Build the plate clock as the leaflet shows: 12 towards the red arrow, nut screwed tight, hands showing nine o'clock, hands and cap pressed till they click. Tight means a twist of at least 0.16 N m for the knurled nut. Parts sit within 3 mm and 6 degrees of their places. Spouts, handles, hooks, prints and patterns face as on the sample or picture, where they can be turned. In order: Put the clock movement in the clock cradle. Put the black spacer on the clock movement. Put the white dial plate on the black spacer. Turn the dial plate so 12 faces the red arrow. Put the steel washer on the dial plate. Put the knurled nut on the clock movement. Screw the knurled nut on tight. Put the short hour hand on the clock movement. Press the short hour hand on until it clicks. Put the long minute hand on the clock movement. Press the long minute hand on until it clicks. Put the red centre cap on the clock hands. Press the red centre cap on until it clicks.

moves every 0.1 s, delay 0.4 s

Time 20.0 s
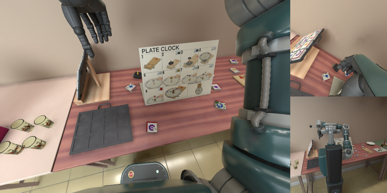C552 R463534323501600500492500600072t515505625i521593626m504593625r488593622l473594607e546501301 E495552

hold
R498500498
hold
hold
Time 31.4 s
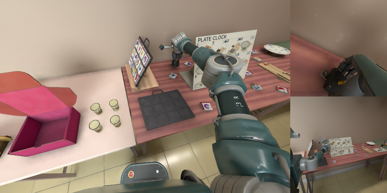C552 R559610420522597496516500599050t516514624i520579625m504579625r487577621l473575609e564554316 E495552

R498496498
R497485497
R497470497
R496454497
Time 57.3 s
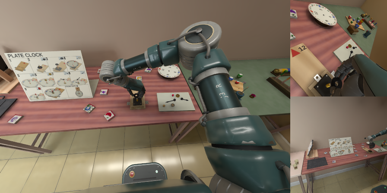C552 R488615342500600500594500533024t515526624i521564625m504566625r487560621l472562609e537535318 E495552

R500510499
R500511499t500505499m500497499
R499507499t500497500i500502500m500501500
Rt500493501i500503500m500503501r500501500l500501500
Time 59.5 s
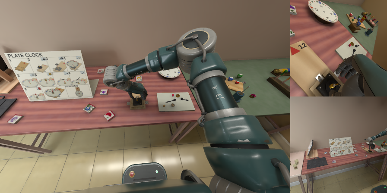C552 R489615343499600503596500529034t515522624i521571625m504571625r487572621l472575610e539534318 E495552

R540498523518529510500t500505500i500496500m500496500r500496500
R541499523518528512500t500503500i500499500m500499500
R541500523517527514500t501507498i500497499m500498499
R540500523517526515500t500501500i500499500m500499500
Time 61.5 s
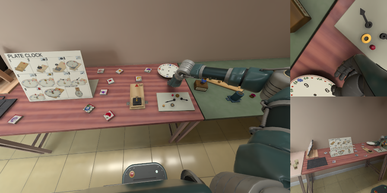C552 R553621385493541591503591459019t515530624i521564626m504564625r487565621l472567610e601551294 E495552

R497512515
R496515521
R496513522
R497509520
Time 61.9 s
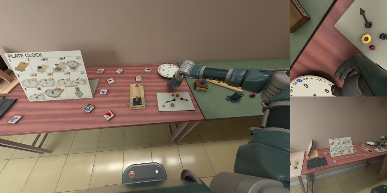C552 R553622386493541591503591459019t515530624i521564626m504564625r487565621l472567610e601551295 E495552

R498505518e487504512
R498502516501500500500e488501510
R498502514
R498502509
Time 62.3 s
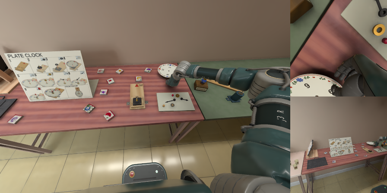C552 R552627394493541591503591459019t515530624i521564626m504564625r487565621l472567610e595554300 E495552

R499502503m500501501
hold
Rt500501501i500497500m500499501r500498500l500496500
Rt500504500i500494500m500495500r500496500l500494500
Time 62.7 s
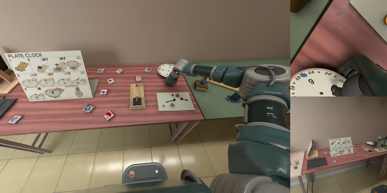C552 R551628401493541591503591459019t515530624i521564626m504563625r487565621l472567610e591555304 E495552

Rt500504500m500495500r500496500l500494500
Rt500505500i500494500m500494500r500496500l501494500
Rt500504500i500494500m500495500r500496500l501494500
Rt500504500i500494500m500494500r500496500l500494500
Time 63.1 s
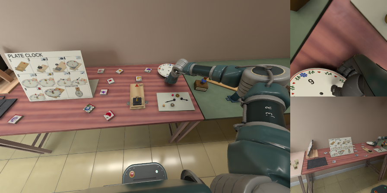C552 R551628401493541591503591459016t515531624i521562626m504562626r487563621l472564610e590555304 E495552

Rt500504500i500493499m500494499r500496500l500495500
Rt500504500r500495500
Rt500507498i500495498r500493500l500495500
Rt503525489i499487494m501494497r500491500
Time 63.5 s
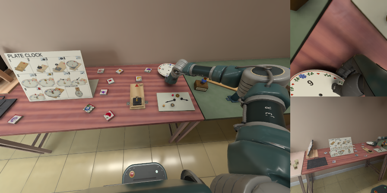C552 R551629400493541591503591459004t515536624i521555626m504555626r487558621l473556610e590555303 E495552

Rt505539477i498478489m501489494
Rt506542473i497475486m501487492r501494497
R499499499501500500500t506541474i497473486m501486492r502492496l500499499
R500496498506500500500r502492496
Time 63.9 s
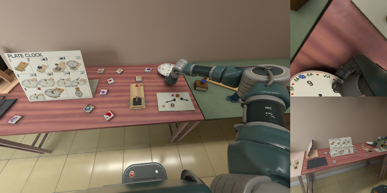C552 R551628400493541591503591459000t516538624i521553626m504553626r487552622l472551610e591555303 E495552

R500492497511500501500m502487493r501494497
R500489496515500501500i497471485m503489494r501496498
R499487496516500501500
R498485497517500501500t504541474i497471484r500499500
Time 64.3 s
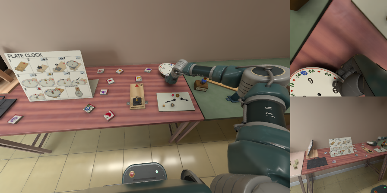C552 R551628400493538592503592462000t516540623i521554626m501551625r488548621l472549609e591555303 E495552

R498484497517500502500
R499485497515500502500
R499486497513499501500
R499490498509499500500
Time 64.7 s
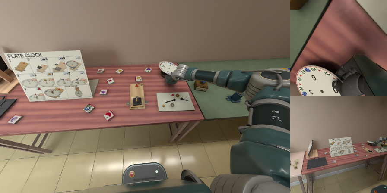C552 R551623400493518598502598482000t517540624i521554626m502550624r488546620l472549609e597557298 E495552

R499496499504500500500
hold
hold
Rt503541474i497471484r501498499
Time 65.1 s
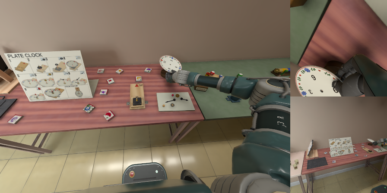C552 R551617399492501600500600499000t517540624i521553626m502550624r487546621l472549609e600560295 E495552

R496493495
R491483490500502499500e500489501
R483475482499503498500e500486501
R475476474498504497500e498487503
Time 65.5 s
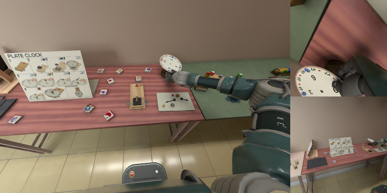C552 R551617399492501600500600499000t517540624i521553626m502550624r488546621l472549609e600561295 E495552

R469483467498504497500
R467488465498504497500
R466491464498505497500
R466494463498505497500
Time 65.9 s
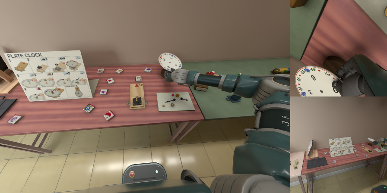C552 R546610393496503600502600497000t517540624i521553626m502550624r488546621l472549609e600556295 E495552

R466496463498504498500e482497516
R466496463497504498500t502541474r500499500
R466496464497504497500
R465497463497505497500
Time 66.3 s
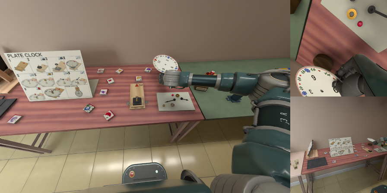C552 R533606379502506600506600494000t517540624i521553626m502550624r488546621l472549609e596555299 E495552

R466497463498505497500
R466496463498504497500
R466496463498504497500e462499520
R466497464497504498500
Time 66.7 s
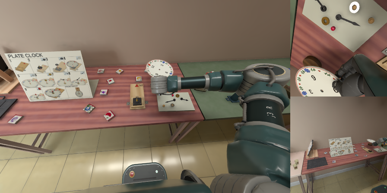C552 R520605365508511599508599489000t516540624i521553626m502550624r488547621l472549609e587555306 E495552

R466497464497504498500
R466497463497504497500
R466497463497505497500
R466498463497505497500t501541474i497470483m503489494r500498499
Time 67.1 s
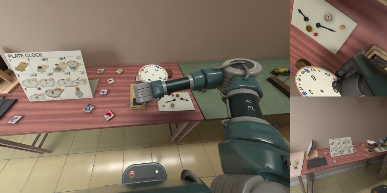C552 R507604350514514598511598485000t516540624i521553626m502550624r488547621l472549609e571555314 E495552

R467501464498504497500
R467504464498504497500
R471508469498504498500
R478512477498503498500
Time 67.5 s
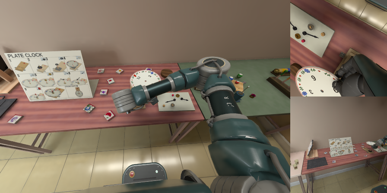C552 R495603336520518596513597479000t516540624i521553626m502550624r488547621l472549609e553558319 E495552

R488512486
hold
R499502498500500500500
Re483431495
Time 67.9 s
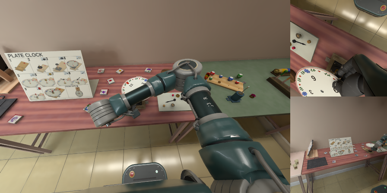C552 R484606324525521595516596475000t516539624i521553626m502550624r487547621l472549609e535560320 E495552

Re480426495
hold
R501500498
hold
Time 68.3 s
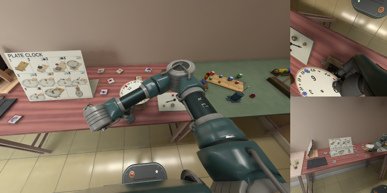C552 R482609322525522594516595474000t516539624i521553626m502550624r487547621l472549609e530555319 E495552

R500500499
R500507498501501501500
R500516497501501503500
R501519497501501503500
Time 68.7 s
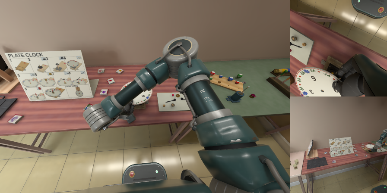C552 R483608323526521594516595474000t516539624i521553626m502550624r487547621l472549609e527542318 E495552

R501517497501500503500
R500510498
hold
hold
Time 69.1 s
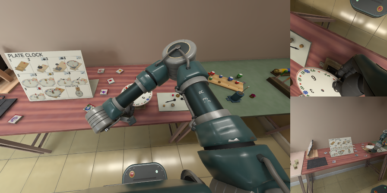C552 R483613322526522594513596475000t516539624i521553626m502550624r487547621l472549609e527546319 E495552

hold
R499503499503500499500e497508500
R499507500505500499500e496515500
R499511500e497519500
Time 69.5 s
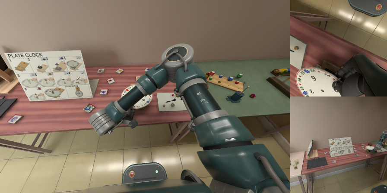C552 R483616322526522594511596475000t516539624i521553626m502550624r487547621l472549609e527548319 E495552

R499511500503500500500e499517501
R499510499t500542474i497470482r501497499
R499509498501500500500e501514500
R499508498e504513501
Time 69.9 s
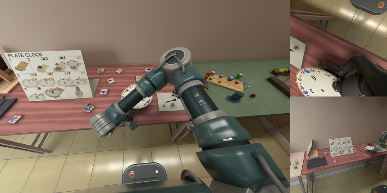C552 R483618322526518595512597479000t516539624i521553626m502550624r487547621l472549609e526552319 E495552

R500507499e502510500
R500504500
hold
hold
